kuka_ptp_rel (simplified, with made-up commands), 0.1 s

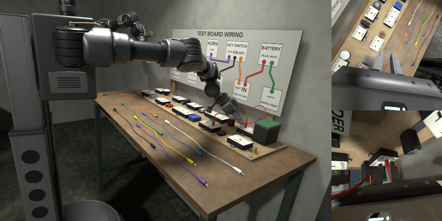R joints 90 0 -122 49 -63 -27 -4, 776 -200 64, 61 -41 -68, 54 84 -2, 20. L joints 113 70 -89 121 -72 22 90, 467 329 269, 25 -46 -85, -87 -49 0, 20. Torso joints 737. Base. Camera 102 -934 415, 34 88 -33, 94 -34 6

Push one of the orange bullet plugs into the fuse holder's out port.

R: PTP_REL {A1 2.23, A2 0.94, A3 3.30, A4 3.27, A5 -4.35, A6 1.28, A7 4.60}
L: PTP_REL {A1 -2.35, A2 -1.32, A3 -0.99, A4 2.50, A5 4.31, A6 -3.29, A7 1.86}
L: GRIP(19.4)
